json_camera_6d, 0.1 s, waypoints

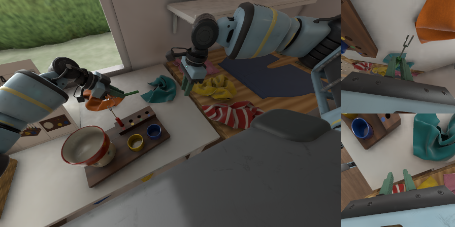R 62 -99 475, -15 61 78, -27 -78 56, 28. L -234 -92 541, 56 24 79, -41 -75 52, 14. Base. Head -26 54. Camera 472, 0 -58 -81
{"right": {"position": [0.062, -0.099, 0.475], "rotation": [-0.952, 0.127, -0.277, -0.268, -0.784, 0.561], "gripper": 0.028}, "left": {"position": [-0.234, -0.092, 0.541], "rotation": [-0.716, 0.618, 0.324, -0.411, -0.750, 0.519], "gripper": 0.014}, "base": [0.000, 0.000, 0.000], "head": [-0.449, 0.949]}

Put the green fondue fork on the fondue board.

{"right": {"position": [0.062, -0.098, 0.475], "rotation": [-0.953, 0.119, -0.279, -0.262, -0.785, 0.562], "gripper": 0.028}, "left": {"position": [-0.208, -0.121, 0.499], "rotation": [-0.747, 0.580, 0.324, -0.382, -0.774, 0.505], "gripper": 0.009}, "base": [0.000, 0.000, 0.000], "head": [-0.432, 0.940]}
